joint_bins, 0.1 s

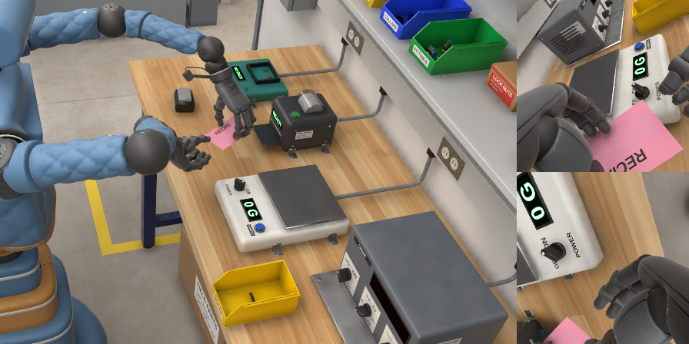R joints 122 29 -128 122 45 -49 -95, 555 -80 140, 87 46 -17, -9 -19 -98, 34, tips 17 21 123, 26 72 125, 6 72 124, -15 73 121. L joints 100 10 -92 57 104 -55 -16, 643 -18 151, 1 -1 -100, -50 87 -1, 51, tips 17 -14 123, 26 -77 124, 6 -87 125, -15 -79 121. Torso joints 368. Camera 86 -1420 1346, 32 67 -67, 94 -33 12

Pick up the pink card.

128 128 128 128 128 128 128 91 128 128 128 128 128 128 128 128 128 128 128 128 128 128 128 128 128 128 128 97 128 128 128 128 128 128 128 128 128 128 128 128 128
